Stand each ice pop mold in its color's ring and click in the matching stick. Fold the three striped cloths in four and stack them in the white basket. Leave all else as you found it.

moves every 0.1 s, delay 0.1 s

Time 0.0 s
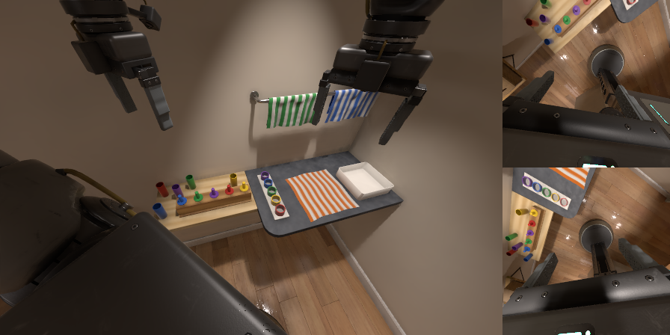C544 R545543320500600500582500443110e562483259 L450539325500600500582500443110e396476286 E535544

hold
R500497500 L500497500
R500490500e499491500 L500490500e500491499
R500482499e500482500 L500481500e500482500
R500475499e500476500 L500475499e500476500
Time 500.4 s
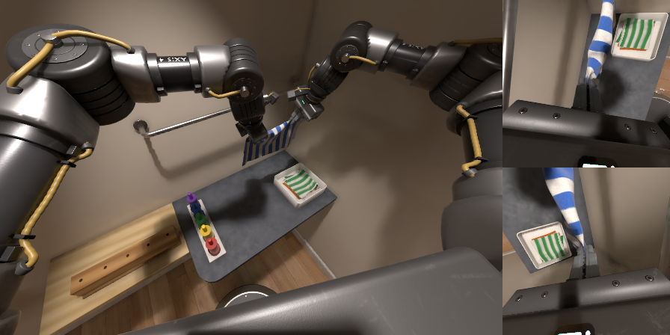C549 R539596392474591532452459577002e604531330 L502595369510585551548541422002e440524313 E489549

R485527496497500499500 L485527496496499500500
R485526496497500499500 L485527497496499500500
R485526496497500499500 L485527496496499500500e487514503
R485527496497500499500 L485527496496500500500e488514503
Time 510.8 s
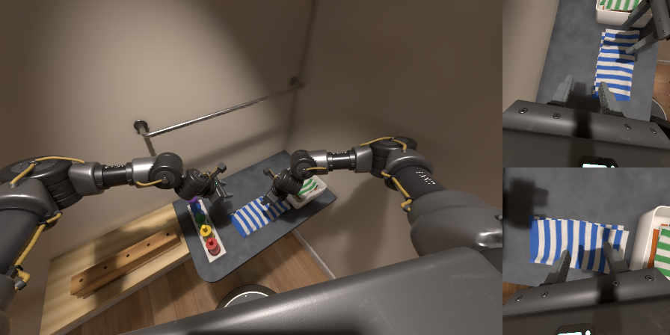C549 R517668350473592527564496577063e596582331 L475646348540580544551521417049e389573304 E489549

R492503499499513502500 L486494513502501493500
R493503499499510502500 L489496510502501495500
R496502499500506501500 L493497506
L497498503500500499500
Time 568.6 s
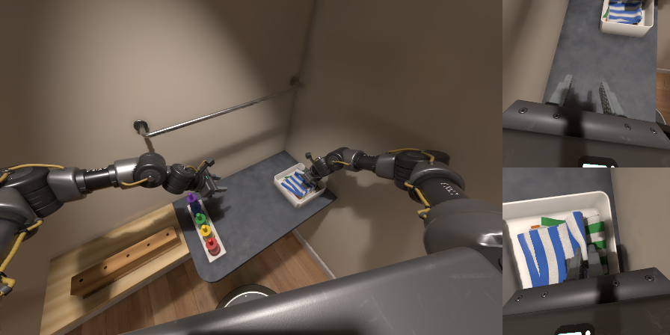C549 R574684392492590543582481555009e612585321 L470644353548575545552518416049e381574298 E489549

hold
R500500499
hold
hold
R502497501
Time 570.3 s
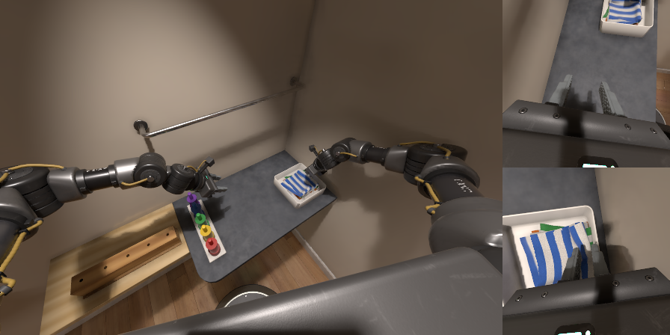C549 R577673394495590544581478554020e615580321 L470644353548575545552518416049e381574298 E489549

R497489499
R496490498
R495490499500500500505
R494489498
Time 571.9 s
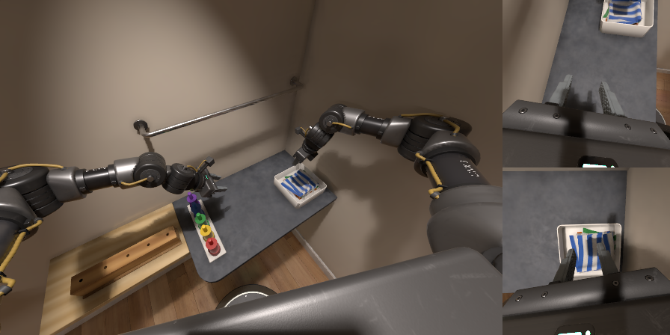C549 R555646388487595529573489568038e609565329 L470643354548575545552518416049e381574298 E489549

R497498499499499500505
hold
hold
R500499500500500500497
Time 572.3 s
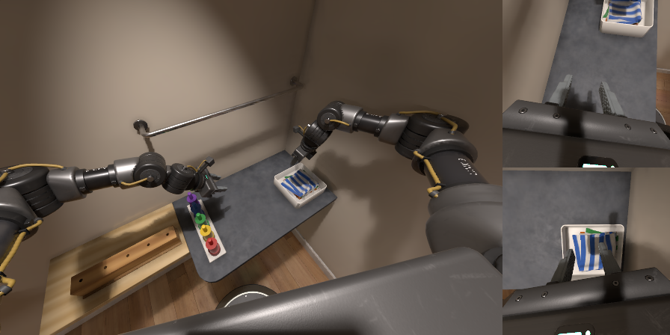C549 R553645388487595527572490569043e607564330 L470643353548575545552518416049e381574298 E489549

hold
hold
hold
hold
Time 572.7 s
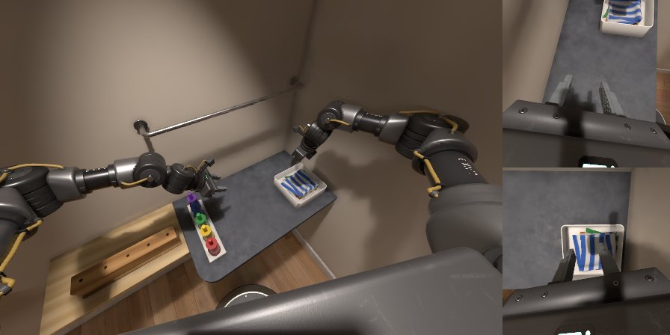C549 R553645388487595527572490569040e607564330 L470643353548575545552518416049e381574298 E489549

R496496497500500500504 L504494496500500500504
R491491493500500500511 L507487492500500500508
R484485489 L512479488
R481481485500500500517 L514474486500500500505
R478479484 L516471484
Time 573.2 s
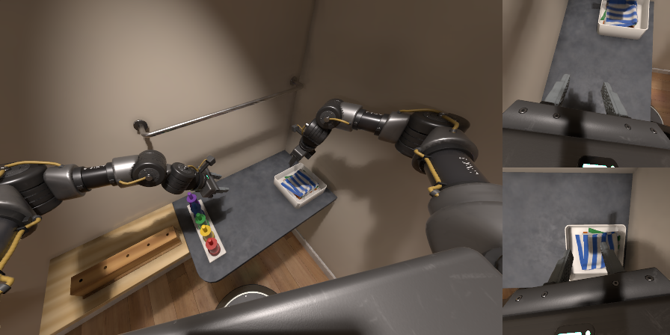C549 R550642385487595527572490569051e606563331 L472639351548575545552518416057e381572299 E489549

R478479484500500500507e491486506 L516471484500500500505e508478510
R478479485e489479507 L516472483e509475511
R480481485500500499504e489478507 L515473484500500500503e511477510
R484484487e490482505 L513478487e509482509
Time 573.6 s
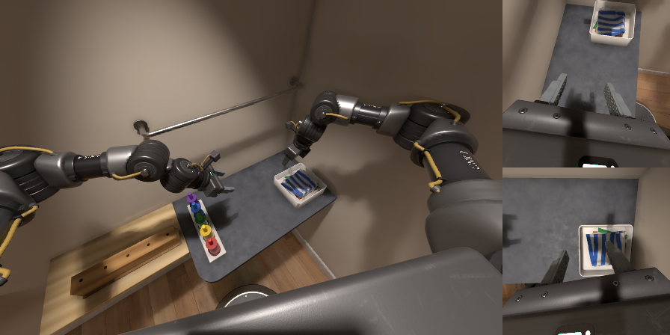C549 R541634379487595528572490569066e603557333 L478628344548575545552518416067e384564303 E489549

R488488491e493487504 L509484491
R494494495e496492503 L505492495
hold
hold
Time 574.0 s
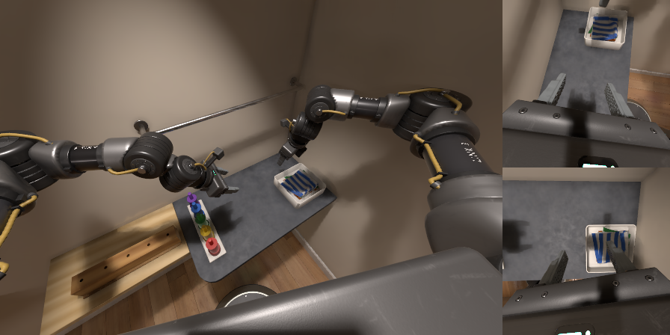C549 R536629376488595528572489569070e600552335 L482621340548575545552518416070e387558305 E489549

hold
hold
hold
hold
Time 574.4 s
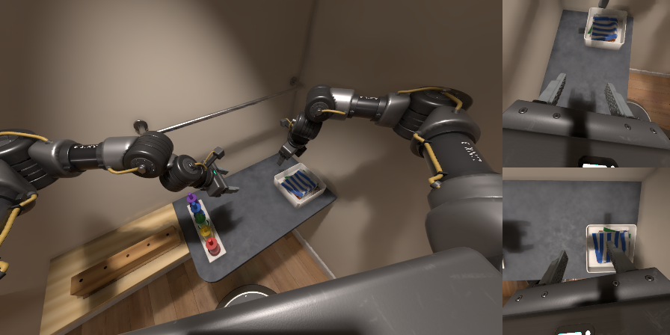C549 R536629375488595528572489569070e600552335 L482621340548575545552518416070e388558305 E489549

hold
hold
hold
hold
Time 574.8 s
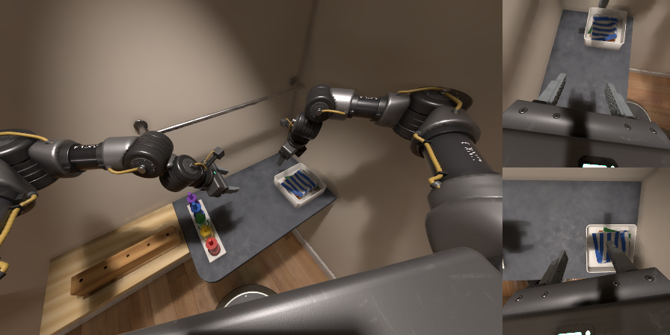C549 R536629375488595528572489569070e600552335 L482621340548575545552518416070e387558305 E489549

hold
hold
hold
hold
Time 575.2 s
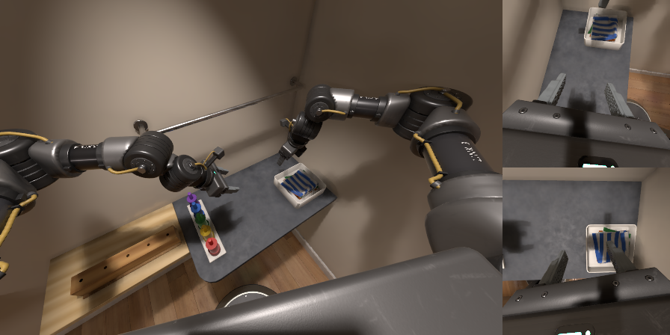C549 R536629375488595528572489569070e600552335 L482621340548575545552518416070e387558305 E489549

done
